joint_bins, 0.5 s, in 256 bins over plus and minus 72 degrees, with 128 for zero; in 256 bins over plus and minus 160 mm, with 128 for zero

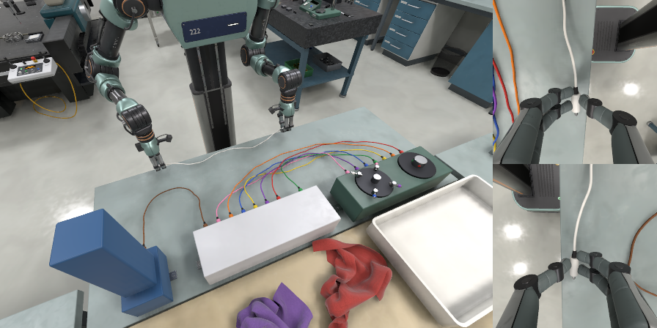R joints -30 36 122 31 -87 15, 272 -345 896, 0 0 -100, 100 6 0, 6, tips 0 -13 144, 12 10 146, -12 10 146. L joints -24 -5 124 -5 -99 -6, 285 220 896, 1 -1 -100, -100 5 -1, 6, tips 0 14 144, 12 -9 146, -12 -10 146. Torso joints 861. Base. Camera 953 -231 1571, -60 23 -76, 39 92 -3

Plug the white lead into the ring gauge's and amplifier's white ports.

158 97 127 108 93 63 0 128 128 128 128 127 127 128 128 128 157 133 119 131 108 79 0 128 127 128 128 128 127 128 128 127 128 128 128 128
